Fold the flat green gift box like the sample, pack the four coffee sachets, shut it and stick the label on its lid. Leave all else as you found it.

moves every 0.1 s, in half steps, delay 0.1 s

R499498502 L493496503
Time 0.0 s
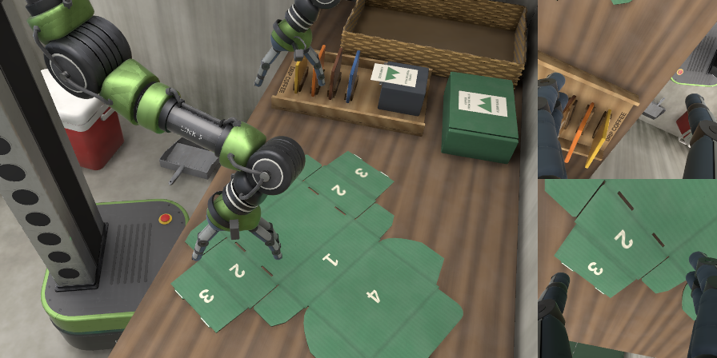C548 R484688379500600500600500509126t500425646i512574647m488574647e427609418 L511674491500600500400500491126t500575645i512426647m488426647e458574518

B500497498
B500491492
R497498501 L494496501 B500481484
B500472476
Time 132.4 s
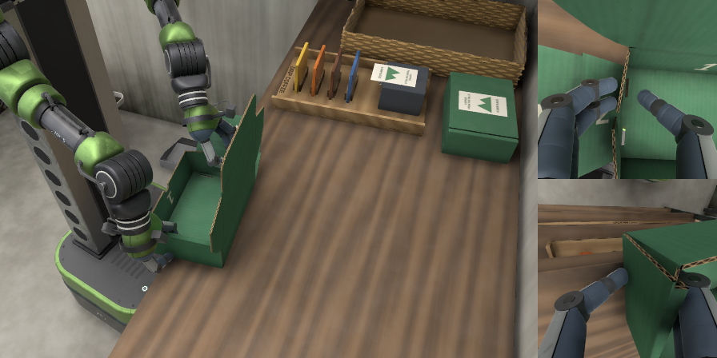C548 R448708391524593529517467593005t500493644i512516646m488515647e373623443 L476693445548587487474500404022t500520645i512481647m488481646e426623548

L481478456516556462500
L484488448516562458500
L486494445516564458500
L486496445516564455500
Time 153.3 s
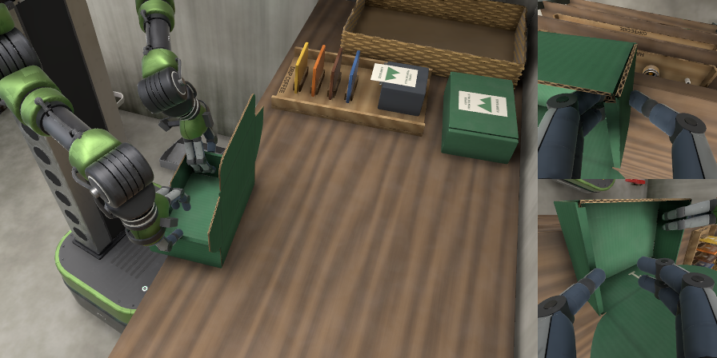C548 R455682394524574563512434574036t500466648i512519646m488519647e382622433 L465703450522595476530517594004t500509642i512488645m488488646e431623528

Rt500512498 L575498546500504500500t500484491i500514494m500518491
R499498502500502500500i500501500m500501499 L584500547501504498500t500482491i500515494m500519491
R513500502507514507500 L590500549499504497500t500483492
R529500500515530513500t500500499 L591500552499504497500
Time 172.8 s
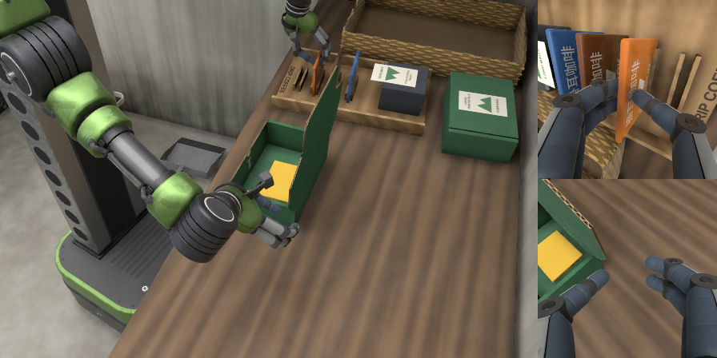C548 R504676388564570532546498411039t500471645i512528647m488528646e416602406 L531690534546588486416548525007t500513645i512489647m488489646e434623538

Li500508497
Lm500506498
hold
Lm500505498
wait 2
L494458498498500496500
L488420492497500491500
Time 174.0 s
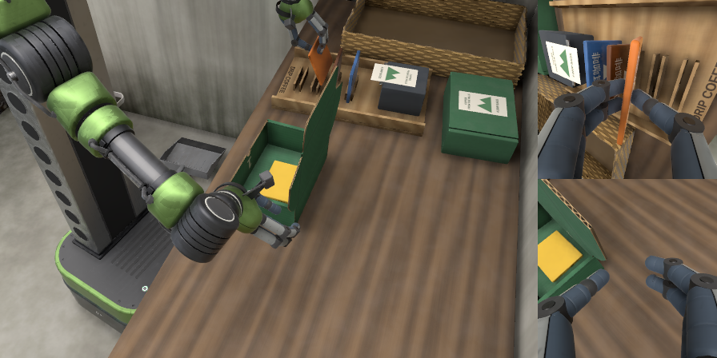C548 R505676388564570532546498411039t500471645i512528647m488528646e416602406 L528677530554583484421556524003t500511645i512492646m488490646e426623538

L453484381496502485500
L452494378495506489500t500493497i500505499
L448498380496510492500
L445498381494514494500
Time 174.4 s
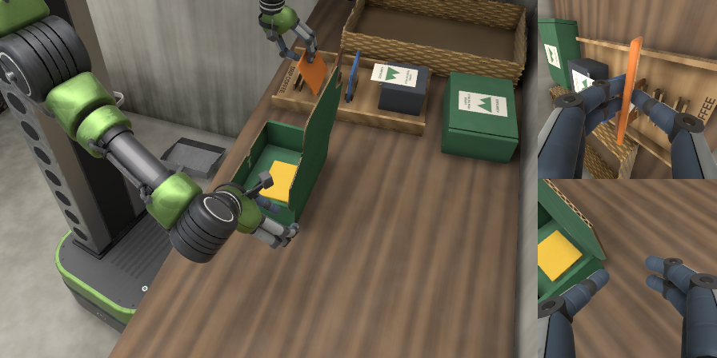C548 R504676388564570532546498411039t500471645i512528647m488528646e416602406 L520673508562576481428565523003t500511645i512491646m488490646e416622543

L446498379497514493500
L450498377497510493500
L457500374497506493500
L463502373496504492500
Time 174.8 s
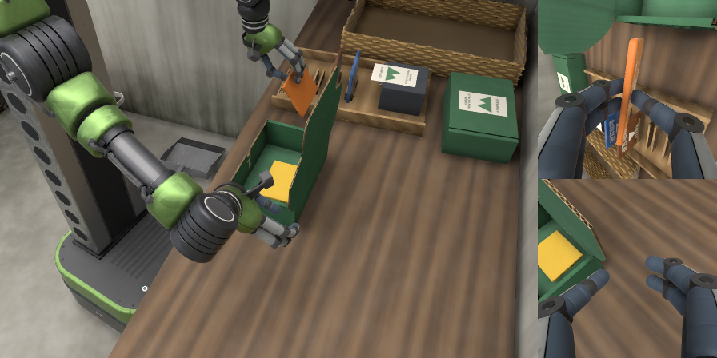C548 R504676388564570532546498411039t500471645i512528647m488528646e416602406 L512673490564573477432568527003t500511645i512491647m488490646e417622547

L465504373496502492500
L468506372494502491500
L470508373494502491500
L470516376494502491500
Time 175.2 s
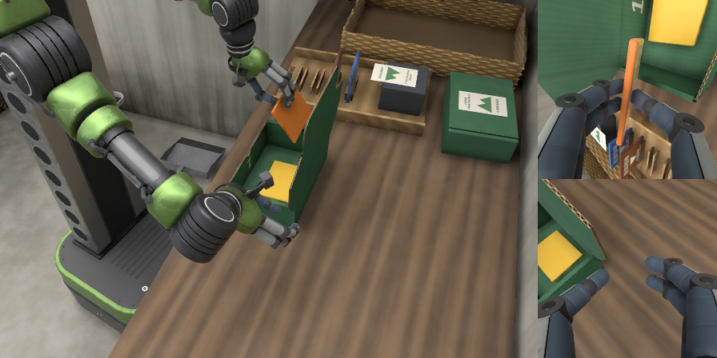C548 R505676388564570532546498411039t500471645i512528647m488528646e416602406 L506674465568569474436572526003t500511645i512491647m488490646e426623542

L476538389496502492500
L483564407496500492500
L497580437498500496500
L508582467499500502500
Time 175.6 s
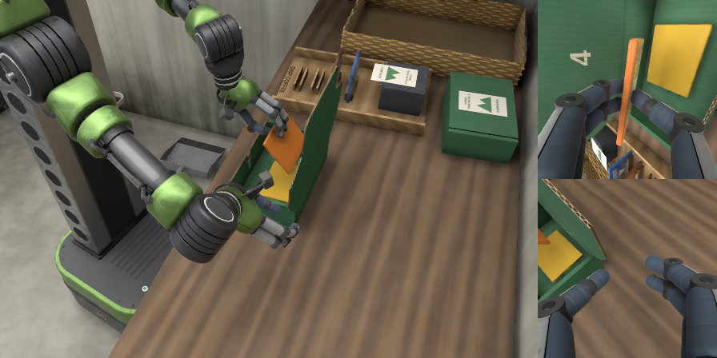C548 R504676388564570532546498411039t500471645i512528647m488528646e416602406 L503679448571565473439576524003t500511645i512491647m488490646e431623534

L512568489500502507500
L508554498503502509500
L503542502504502512500
L502534501504500512500
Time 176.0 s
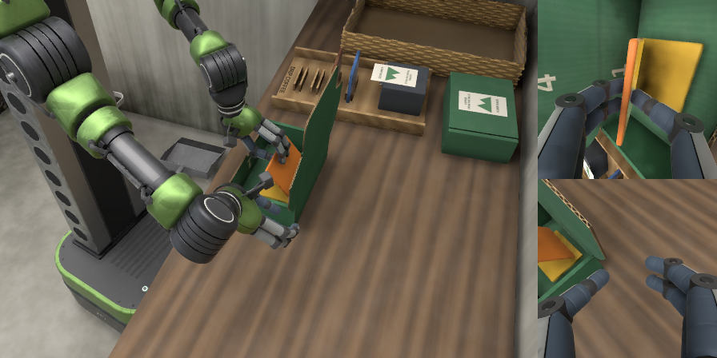C548 R504676388564570532546498411039t500471645i512528647m488528646e416602406 L504692444569567473438574525003t500511645i512491647m488490646e435622528

L502528501505500513500
L502522501505500513500
hold
hold
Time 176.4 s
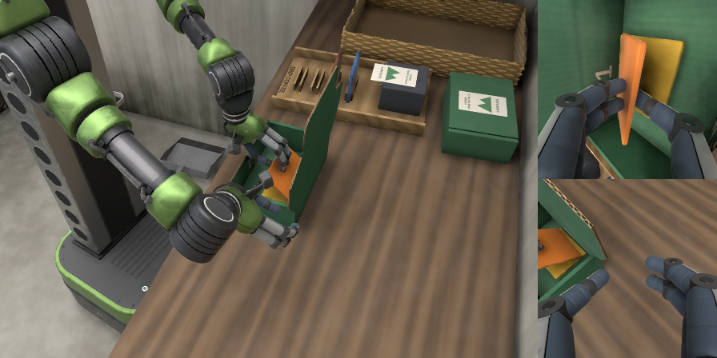C548 R504676388564570532546498411039t500471645i512528647m488528646e416602406 L504698443564573475432568527003t500512645i512491647m488491645e438622524

L498502503501500503500
hold
hold
hold
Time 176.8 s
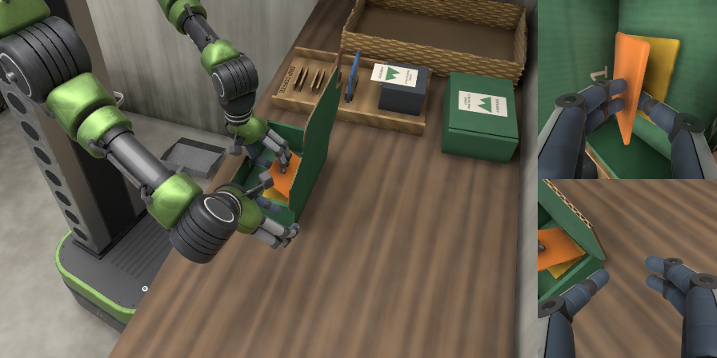C548 R504676388564570532546498411039t500471645i512528647m488528646e416602406 L504698444562574475431567527003t500512645i512492647m488491645e438622524

hold
L502500501503500507500t500494498i500504499m500502500
L503500499504500512500t500498499i500501500m500501500
L503498499507500519500t500501500i500499500m500499500
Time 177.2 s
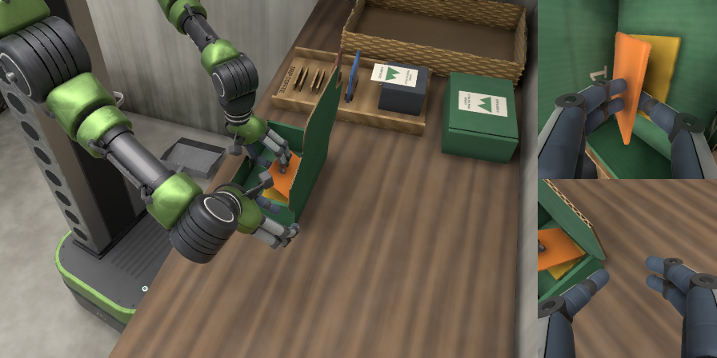C548 R504676388564570532546498411039t500471645i512528647m488528646e416602406 L504698444562575475431566528004t500512645i512492646m488491645e438622524

L503498499509500523500
L502494501510500524500t500500499i500498500m500498500
L500486500509500523500t500501499i500497500m500497500
L495468504506500516500t500507499i500489500m500491500
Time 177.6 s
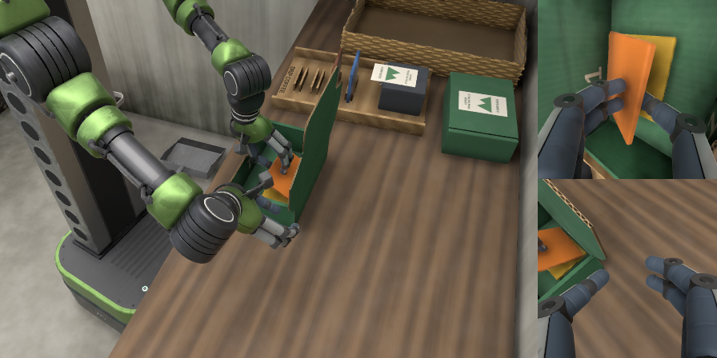C548 R504676388564570532546498411039t500471645i512528647m488528646e416602406 L505698443552582479423557530008t500515646i512490647m488490645e442620519

L489448509t500509500i500487500m500488501
L484426530499500497500i500490500m500492501
L486414556497500491500t500503501i500496500
L495424586496500488500
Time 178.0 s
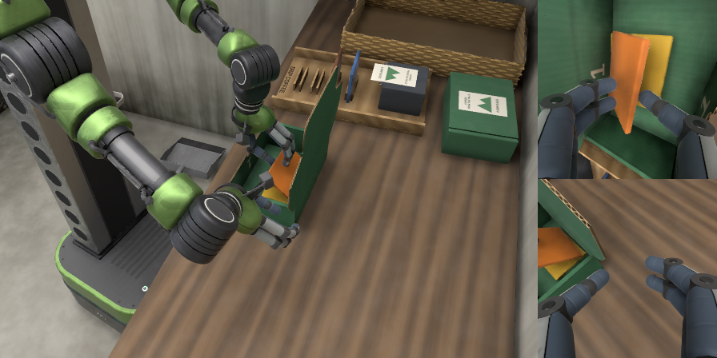C548 R504676388564570532546499411039t500471645i512528647m488528646e416602406 L503691445547586481420551532026t500523645i512479647m488480646e442621520

L507444608497500491500t500499500i500501500
L520466620497498493500
L531478622499498494500
L541484622
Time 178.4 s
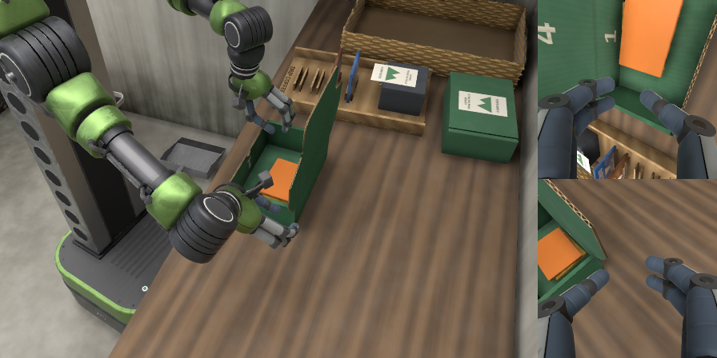C548 R504676388564570532546498411039t500471645i512528647m488528646e416602406 L505680463552583479423556530027t500523646i512478647m488479646e431623536

L547490619
L558494614501498498500
L568496606502496501500
L581498598502492504500
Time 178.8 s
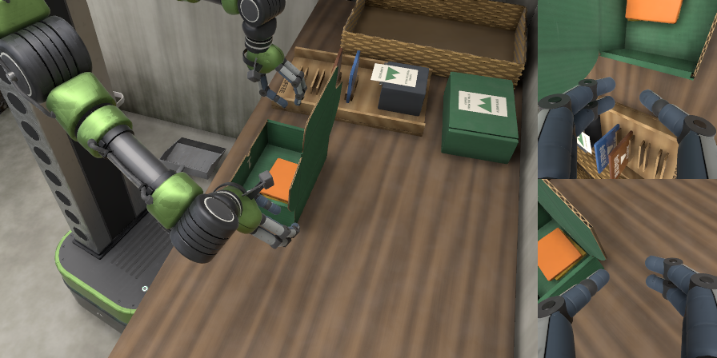C548 R504676388564570532546498411039t500471645i512528647m488528646e416602406 L512678481553582479423557530027t500522645i512479647m488479646e427623540

L590498592503488507500
L591498590504488508500
L589498594504488508500
L576498602
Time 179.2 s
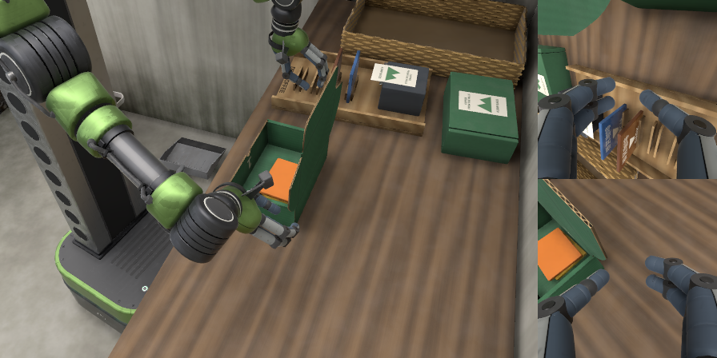C548 R504676388564570532546498411039t500471645i512528647m488528646e416602406 L528678499550585483419553526026t500522645i512479647m488479646e435623536

L563500610
L548502615
L536504614
L527504603
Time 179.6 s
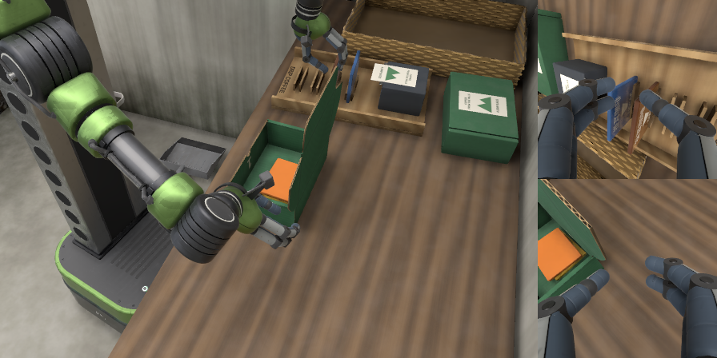C548 R504676388564570532546498411039t500471645i512528647m488528646e416602406 L539679517549586484418552524026t500522645i512479647m488479646e441622537

L518506587
L509504554
hold
hold
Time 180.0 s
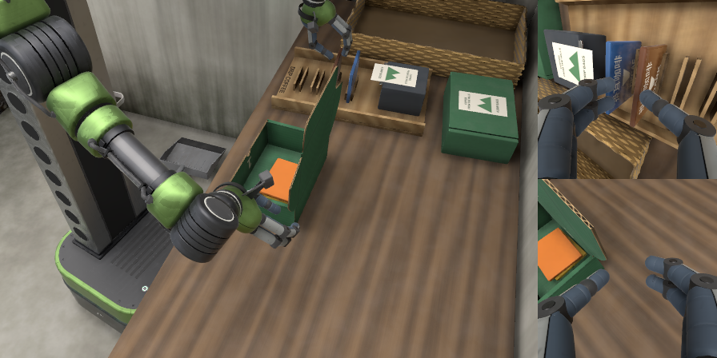C548 R504676388564570532546498411039t500471645i512528647m488528646e416602406 L542680530549586485418552524026t500522645i512479647m488479646e443622538

L499498502
hold
hold
L499516502502500501500t500498500i500502500m500501500
L499534502502500504500t500495498i500504499m500504499
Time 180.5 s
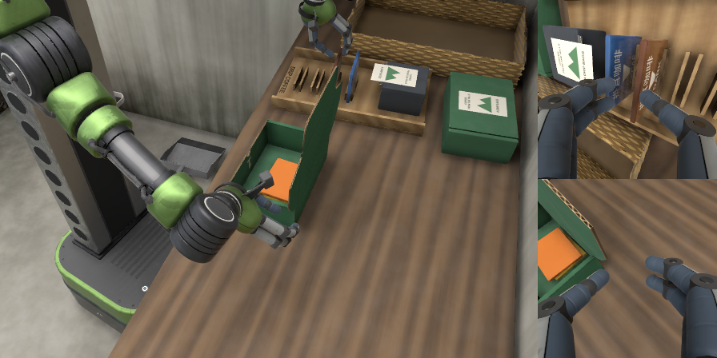C548 R504676388564570532546498411039t500471645i512528647m488528646e416602406 L543680531549586485418552525026t500522645i512479647m488479646e443622538

L497544501t500499500i500501500m500501500
L498540499502498504500t500496499i500503499m500503499
L498534499t500501500i500500501m500499500
L497526501501500503500t500498500i500503500m500502500
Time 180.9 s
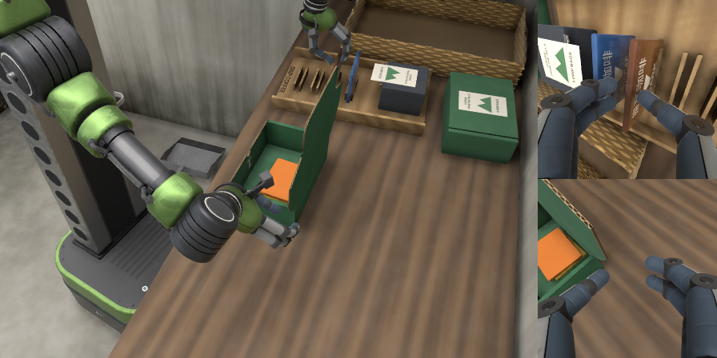C548 R505676388564570532546498411039t500471645i512528647m488528646e416602406 L543687531548587486417549525020t500519645i512481646m488481646e445622538

L497516501t500499501
Lt500499500i500501499m500501500
L499502502t500496499i500504499m500503500
Lt500496500i500504500m500503500
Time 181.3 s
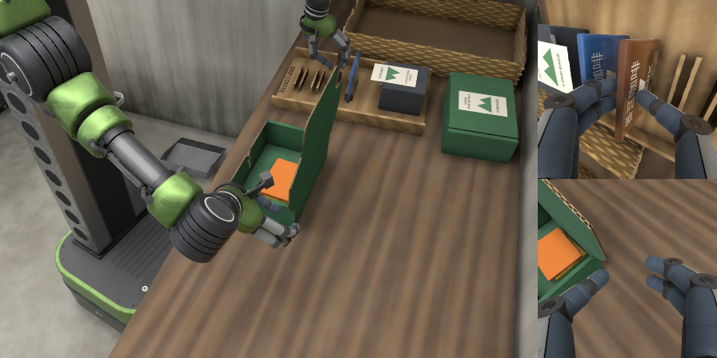C548 R504676388564570532546498411039t500471645i512528647m488528646e416602406 L543690531547587486416549525018t500518645i512483646m488482646e445622538

Lt500497501m500503501
Lt500498501i500503501m500503501
L497498501t500496500i500504500m500504500
Lt500495500i500505500m500505500
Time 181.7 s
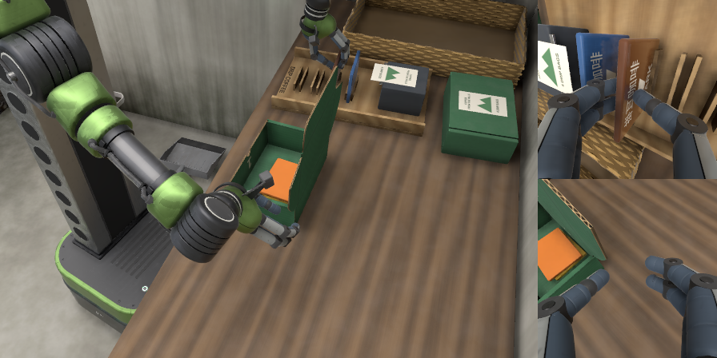C548 R504676388564570532546498411039t500471645i512528647m488528646e416602406 L543690531547587486416549525012t500515645i512487647m488485647e446622538

Lt500501500i500501500m500505500
Lt500498499i500502499m500502499
Lt500495497i500504498m500503498
Lt500491496i500506497m500504497
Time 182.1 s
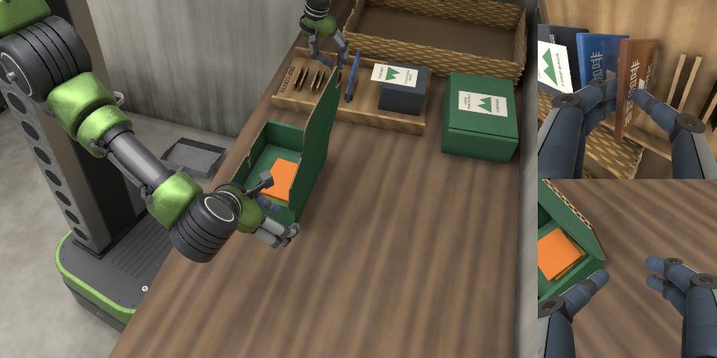C548 R504676388564570532546498411039t500471645i512528647m488528646e416602406 L543690531547587486416549525009t500514646i512488647m488488647e445622538

Lt500491497m500505498
Lt500492497i500506498
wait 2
L494456498499500494500
L488418492497500491500
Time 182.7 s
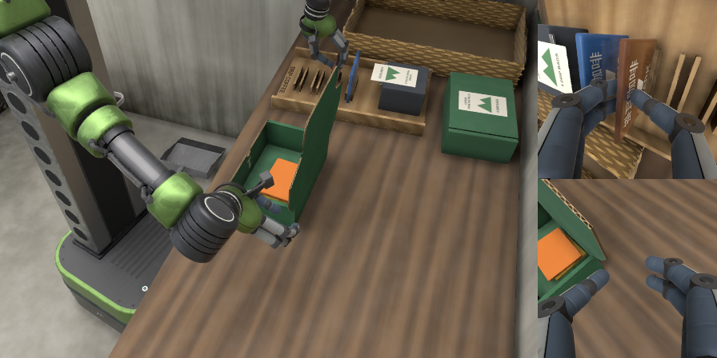C548 R504676388564570532546498411039t500471645i512528647m488528646e416602406 L543690531547587486416549525005t500511645i512489646m488489646e445622538

L475408466493500481500
L463426437492500476500
L453454405492500476500
L450472389495500479500
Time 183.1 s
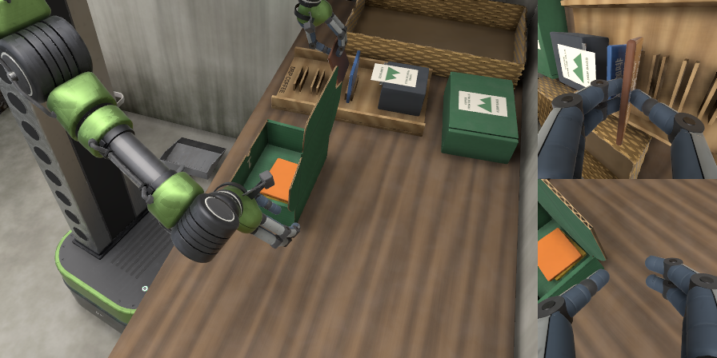C548 R505676388564570532546498411039t500471645i512528647m488528646e416602406 L540677526554583484421556524004t500510644i512490646m488489646e437623538

L439486386496502485500
L426492392495506489500
L412496402496510492500
L404498411496512495500
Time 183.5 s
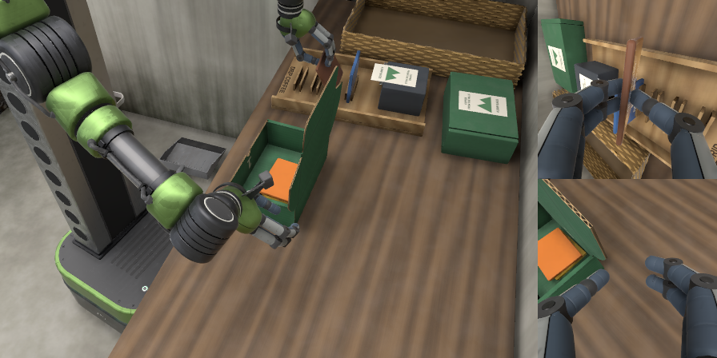C548 R504676388564570532546498411039t500471645i512528647m488528646e416602406 L529673505562576481428565523004t500510644i512490646m488489646e424623540

L402498409496512495500
L408498404496512495500
L425500394497508493500
L444502383496504492500i500505498m500505498
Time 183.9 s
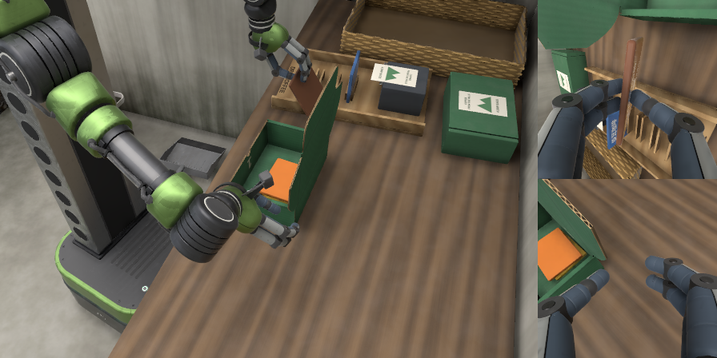C548 R504676388564570532546498411039t500471645i512528647m488528646e416602406 L513673489563574476431568527004t500510644i512490646m488489646e418622546

L460504374496502492500
L468504369494502491500
L470506369494502491500
L471510372495502489500
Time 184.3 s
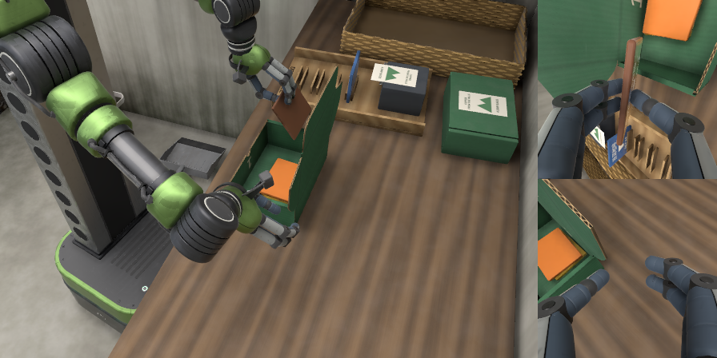C548 R504676388564570532546498411039t500471645i512528647m488528646e416601406 L507674470567570475435571526003t500510644i512490646m488490646e424623545

L474528378495502489500
L480550394496500492500
L494570426
L508576460499500502500
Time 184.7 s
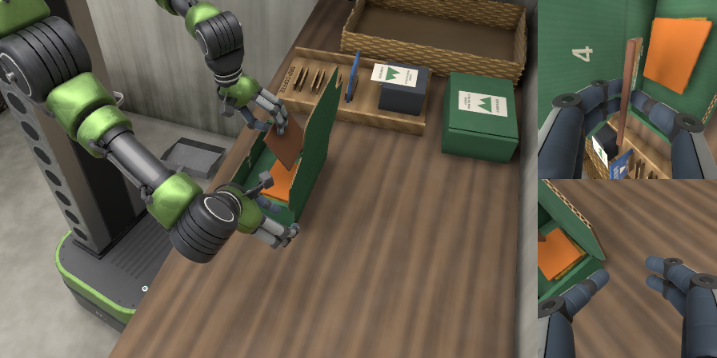C548 R504676388564570532546498411039t500471645i512528647m488528646e416602406 L503678449571565473439576524003t500510644i512490646m488490646e431623535

L513568485501502506500
L509554497503502509500
L503542502502502511500
L502534501503500509500
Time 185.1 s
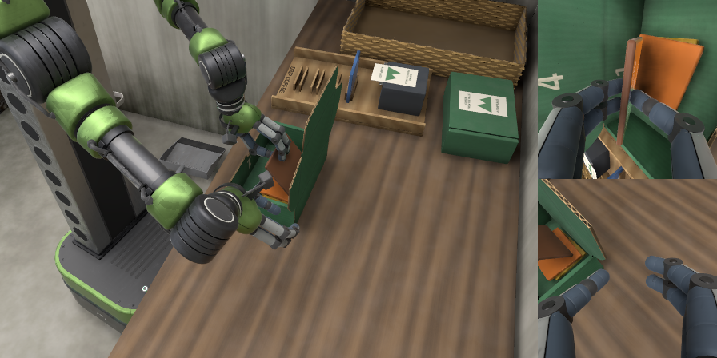C548 R504676388564570532546498411039t500471645i512528647m488528646e416602406 L504690444569567473438574525003t500510644i512490646m488490646e435622528

L499530502503500507500
L499526502502500504500
L499518502501500503500
hold
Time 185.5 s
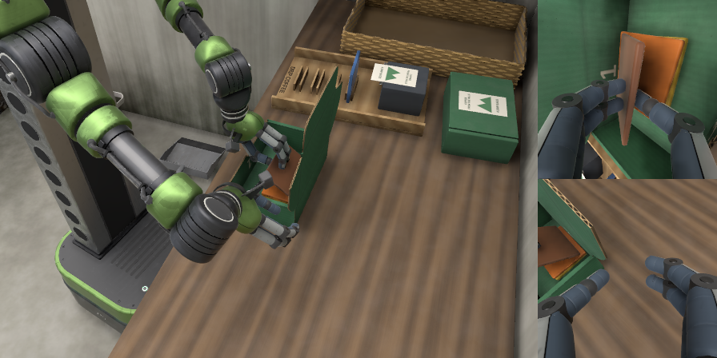C548 R504676388564570532546498411039t500471645i512528647m488528646e416602406 L504696444566570474435571526003t500511645i512491645m488490645e437622526

L501502503
hold
hold
L502498501501500506500t500497499i500502500m500502500
